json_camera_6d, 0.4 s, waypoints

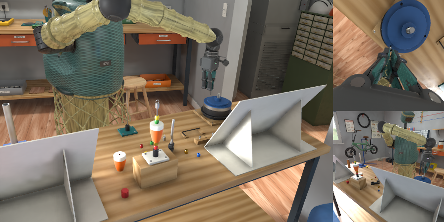R 201 -123 1374, -5 90 43, -59 32 -74, 7. Camera 613, 5 -90 -44
{"arm": {"position": [0.201, -0.123, 1.374], "rotation": [0.808, 0.290, -0.513, -0.587, 0.321, -0.743], "gripper": 0.007}}

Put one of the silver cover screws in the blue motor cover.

{"arm": {"position": [0.200, -0.121, 1.375], "rotation": [0.807, 0.289, -0.515, -0.589, 0.328, -0.739], "gripper": 0.000}}
